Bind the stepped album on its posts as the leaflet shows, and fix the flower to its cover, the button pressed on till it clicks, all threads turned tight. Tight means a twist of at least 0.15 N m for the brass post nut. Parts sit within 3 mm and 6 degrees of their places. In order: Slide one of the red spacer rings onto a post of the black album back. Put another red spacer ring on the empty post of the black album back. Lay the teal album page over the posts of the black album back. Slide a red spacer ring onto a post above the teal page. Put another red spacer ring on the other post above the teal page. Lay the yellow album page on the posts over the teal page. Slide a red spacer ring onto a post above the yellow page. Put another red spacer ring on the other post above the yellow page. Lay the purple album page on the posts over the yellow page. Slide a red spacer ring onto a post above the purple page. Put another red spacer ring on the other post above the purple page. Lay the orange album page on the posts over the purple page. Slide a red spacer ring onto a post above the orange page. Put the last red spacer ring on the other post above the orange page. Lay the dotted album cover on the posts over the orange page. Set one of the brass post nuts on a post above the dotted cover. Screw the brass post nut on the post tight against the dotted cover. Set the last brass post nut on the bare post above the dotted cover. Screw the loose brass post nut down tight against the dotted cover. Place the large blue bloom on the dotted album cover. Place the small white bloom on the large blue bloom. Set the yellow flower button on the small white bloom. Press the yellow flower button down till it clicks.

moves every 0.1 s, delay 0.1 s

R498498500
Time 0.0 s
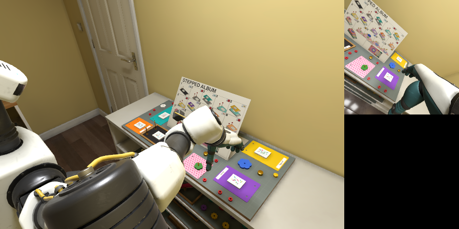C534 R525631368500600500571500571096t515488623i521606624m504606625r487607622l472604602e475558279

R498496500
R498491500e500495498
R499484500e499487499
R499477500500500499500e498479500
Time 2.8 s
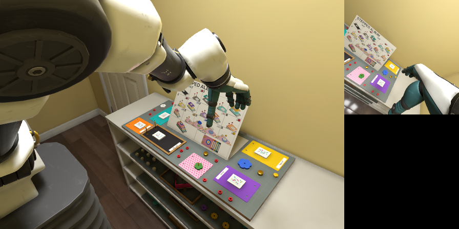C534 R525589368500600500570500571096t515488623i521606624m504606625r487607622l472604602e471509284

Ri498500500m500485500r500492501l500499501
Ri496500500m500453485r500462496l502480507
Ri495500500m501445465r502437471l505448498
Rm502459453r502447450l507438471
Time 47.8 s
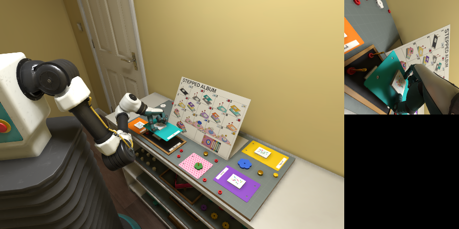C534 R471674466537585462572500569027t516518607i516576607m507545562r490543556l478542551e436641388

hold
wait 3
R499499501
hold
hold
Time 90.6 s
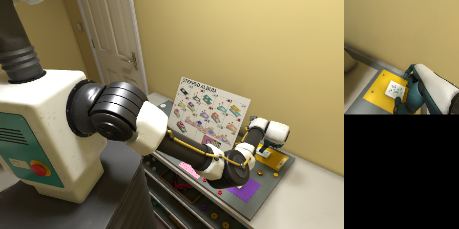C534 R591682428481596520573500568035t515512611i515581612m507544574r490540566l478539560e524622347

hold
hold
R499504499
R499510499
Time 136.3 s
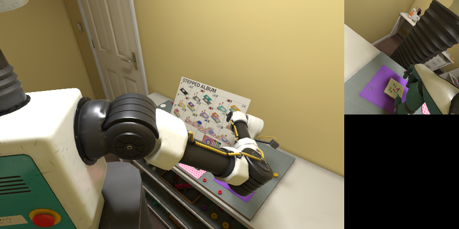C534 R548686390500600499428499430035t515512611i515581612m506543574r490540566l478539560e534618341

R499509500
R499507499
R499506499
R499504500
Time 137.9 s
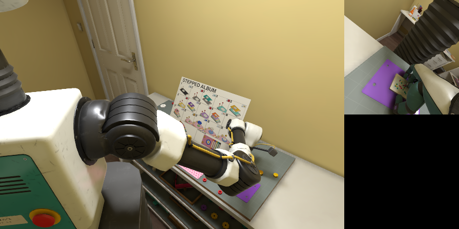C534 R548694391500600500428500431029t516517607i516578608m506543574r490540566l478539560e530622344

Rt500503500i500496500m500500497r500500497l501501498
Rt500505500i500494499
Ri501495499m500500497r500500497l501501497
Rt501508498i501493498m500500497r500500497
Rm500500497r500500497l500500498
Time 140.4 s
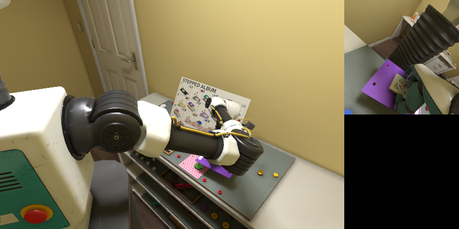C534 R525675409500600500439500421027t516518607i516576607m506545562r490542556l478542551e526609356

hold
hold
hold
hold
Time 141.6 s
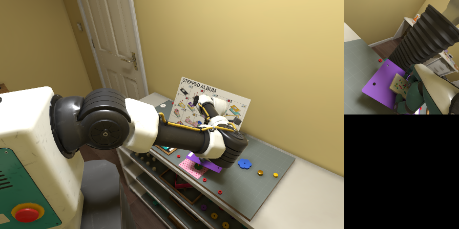C534 R521675411500600500440500420027t516518607i516576607m506545562r490542556l478542551e524609357

R483498515500519500500
R481498518500524500500
R480498519500528500500
R481499518500531500500
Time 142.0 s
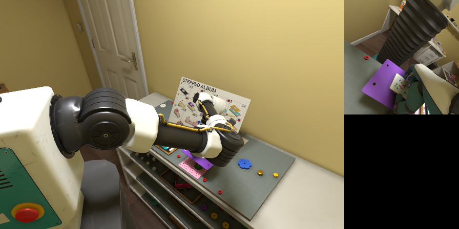C534 R514675419500600500418500442027t516518607i516576607m506545562r490542556l478542551e522610360

R482498518501532500500
R482498516501531500500
R482498516501531500500
R483498515500531500500
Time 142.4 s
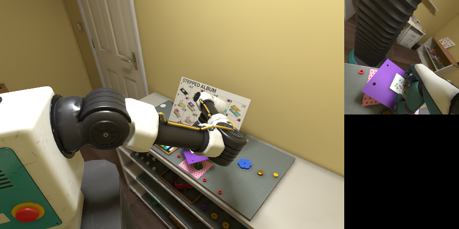C534 R508675426500600500402500478027t516518607i516576607m506545562r490542556l478542551e524608358

R484498515500532500500
R484499515501532500500
R485499515501531500500
R484498514501531500500
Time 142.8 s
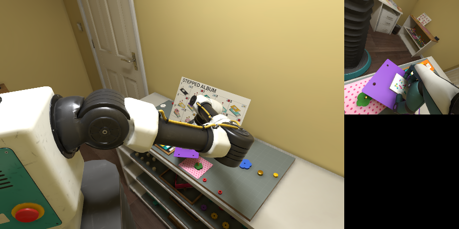C534 R501675433500600499403500524027t516518607i516576607m506545562r490542556l478542551e527605354

R484498514501531500500
R484498514500532500500
R484499514500531500500
R484499514500531500500
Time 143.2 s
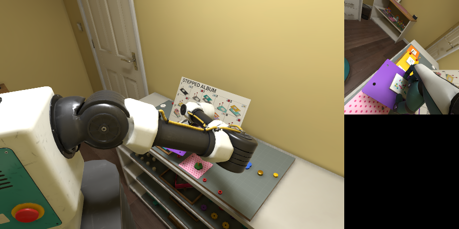C534 R496675439500600499423500564027t516518607i516576607m506545562r490542556l478542551e527607349

R484499515501531500500t499506498r500501499
R484499515501532499500
R484499515500532499500
R484499515500532499500
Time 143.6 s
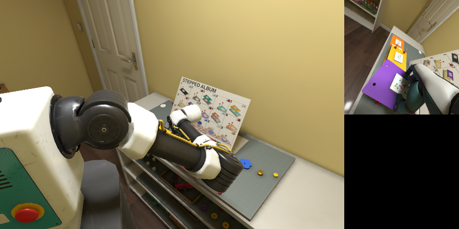C534 R490675446499600500458500591027t516519607i516576607m506545562r490543556l478542551e517622346

R483499516500532499500
R482499516500532499500
R482499517500532500500
R482500517499531500500
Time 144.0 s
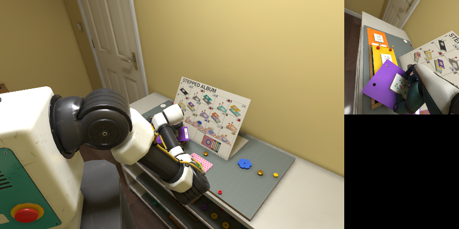C534 R484675453500600500503500600027t516519607i516577607m506545562r490543556l478542551e494637349

R481500518499531499500
R480499518499530499500
R480499518500528499500
R482499517500525499500
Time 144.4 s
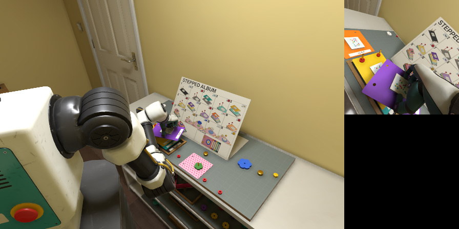C534 R477675460499600500545500589027t516519607i516577607m506545562r490543556l478542551e471643360

R484499514500520499500
R488498511500514500500
R491498507500509500500
R495498503
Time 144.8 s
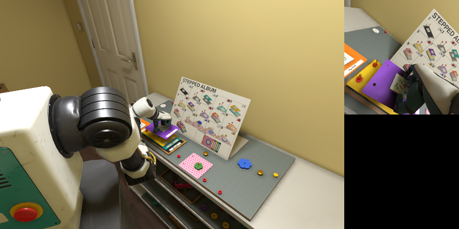C534 R470675467500600500570500572027t516519607i516577607m506545562r490543556l478542551e457640370

hold
R499498499500500500500
hold
hold
R496499502
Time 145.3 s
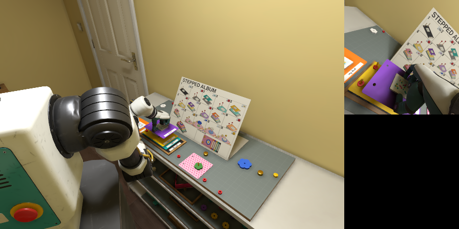C534 R469675468500600500572500569027t516519607i516577607m506545562r490543556l478542551e455639371

R492500505500501500500
R489500508
R488501509500501499500
R489501508
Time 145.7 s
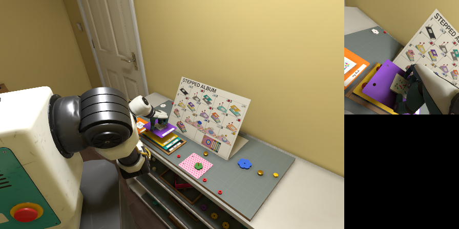C534 R466676472500600500573500568027t516519607i516577607m506545562r490543556l478542551e452637375

R492500505501501500500
hold
hold
R499498499500500500500
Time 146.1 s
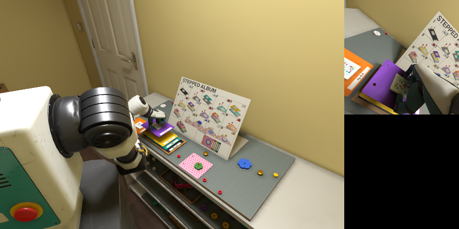C534 R464677474500600500574500568027t516519607i516577607m506545562r490543556l478542551e450636376

R499499499
hold
hold
R500501498
R500503498
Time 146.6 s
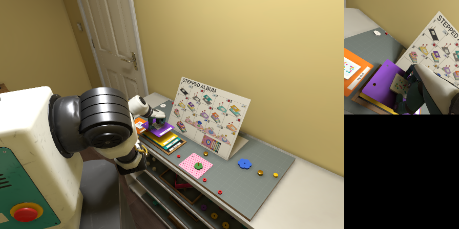C534 R464677474500600500574500568027t516519607i516577607m506545562r490543556l478542551e450636376

R500504499
R499504499
R499503499
R499503499
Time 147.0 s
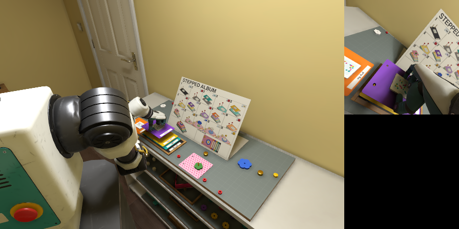C534 R464679473500600500574500568027t516519607i516577607m506545562r490543556l478542551e450636376

R499503499
R500504499
R500504498
R500504499
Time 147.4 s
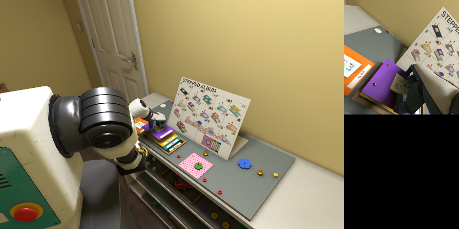C534 R464681474500600500574500568027t516519607i516577607m506545562r490543556l478542551e450636376

R499503499
R499503499
R499503499
R499504499
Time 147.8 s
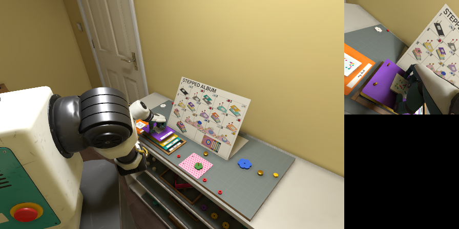C534 R464684473500600500574500568027t515519607i516577607m506545562r490543556l478542551e450636376

R499503499
R499503499
R500503499t501506499
R500502499
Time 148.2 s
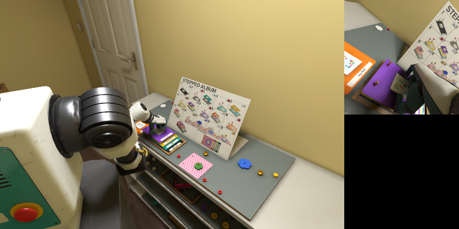C534 R464686473500600500574500568027t515519607i516577607m506545562r490543556l478542551e450636376

hold
R499499499
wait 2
R499496498t500503499i500496499
R499495498t501500500i500499500
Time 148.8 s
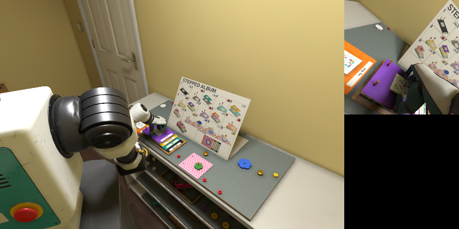C534 R464687474500600500574500568027t516518607i516576607m506545562r490543556l478542551e450636376

R499495499t500498500i500502500
Rt499495503i499504504
hold
Rt499497503m500499502r500499501l500499501
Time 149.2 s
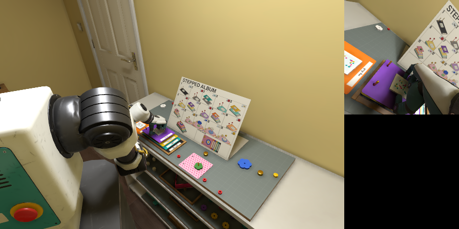C534 R464686473500600500574500568033t515515608i515580610m506545562r490543556l478542551e450636376

Rm500499505r500499502
Rm500499505
Rr500500502l501500501
R500495499m500500502l501500501
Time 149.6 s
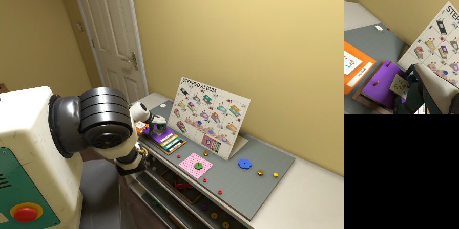C534 R464686473500600500574500568034t515513610i515581611m506544566r490542557l478541552e450636376

R500488499m500500501r500500502l500500502
R500482499m500500502l500500503
R500478498m500500504r500501503l500500503
R503481493500498500500m500500504r500501503l500500503
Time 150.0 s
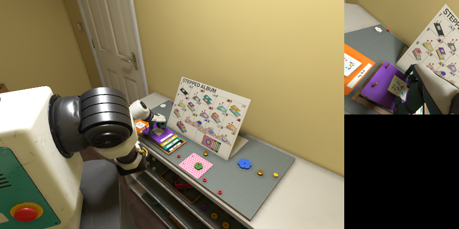C534 R464681473500600500574500568034t515513611i515581612m506544569r490542560l478541554e451636376

R509488485500496500500m500500504r500500502
R516497475500493500500r500500502l500500502
R523501466500489500500
R528505458500484500500r500500502l501500501
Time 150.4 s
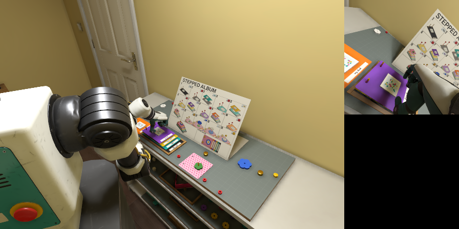C534 R467677468500600500570500572034t515513611i515581612m506544573r490542562l478541557e455640370

R533507453500480500500r500499501
R533508452500479500500r500499501
R531507453500479500500r500499501l500499501
R526506459500483500500
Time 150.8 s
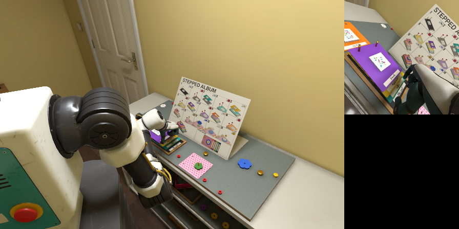C534 R480681449500600500549500587034t515513611i515581612m506544574r490542564l478541558e475645348

R522504467499488500500r500499501
R516503475499492500500
R511502483500495500500r500499501l501500501
R506501490500497500500
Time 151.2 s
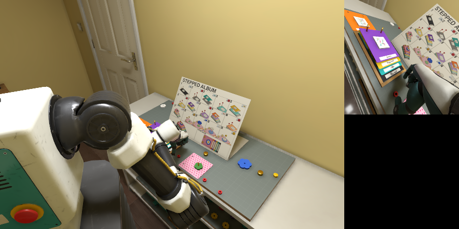C534 R489683434500600500531500595034t515513611i515581612m506544574r490541565l478540559e496638332

R502500496
R500499499
hold
hold
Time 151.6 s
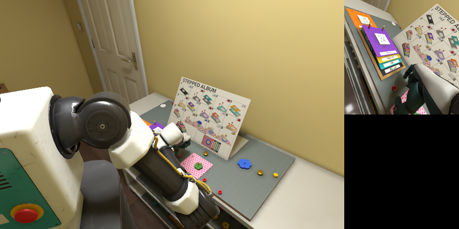C534 R491684431500600500528500596034t515513611i515581612m506544574r490540566l479540560e501635329

hold
hold
R499499501
hold
R498499501
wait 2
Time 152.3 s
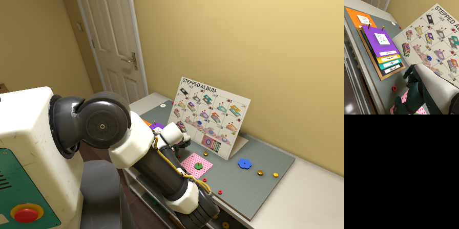C534 R490684432500600500528500596034t515513611i515581612m506544574r490540566l479540560e501635329

hold
R499502500t502511496i502489496
R499504501
R499508501t502509497i502491497
R499510501t501502498i501494499
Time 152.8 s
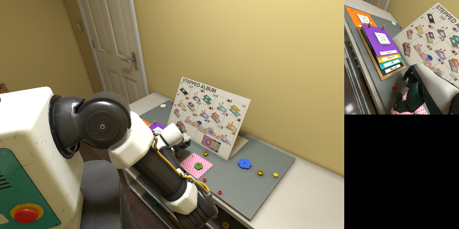C534 R490685432500600500528500596020t517522607i517571608m506544574r490540566l479540560e500636329

R499512501t500500499
R499512501
R499511501t500503500
R499509501
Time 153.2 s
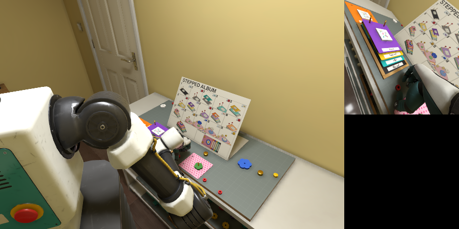C534 R490691432500600500528500596017t517523606i518566607m506544574r490540566l479540560e497638329

R500507500i500497499r500500499l500500499
R499505500t500502500i499500500r500501500l500499500
R499504500t500504499i500496499m500500499r500500499l500500499
R499503500t500501500i500502501m500500501r500500501l500500501
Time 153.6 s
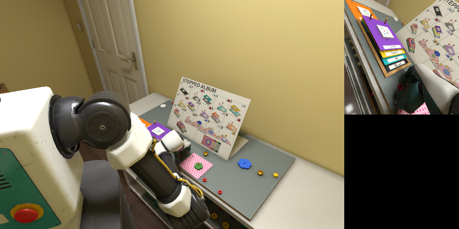C534 R491694432500600500528500596012t517528606i518565607m506544574r490540566l479539559e494639329

R499502500
R499502500
hold
hold
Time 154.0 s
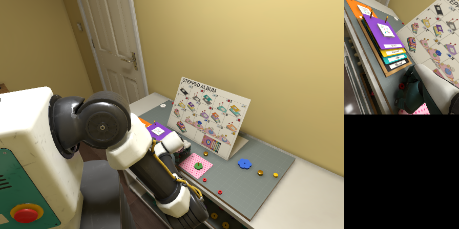C534 R491695432500600500528500596012t517528606i518566607m506544575r490540567l478539560e494639329

Rt500505500i500496500
hold
hold
Ri500496500
Ri500496501
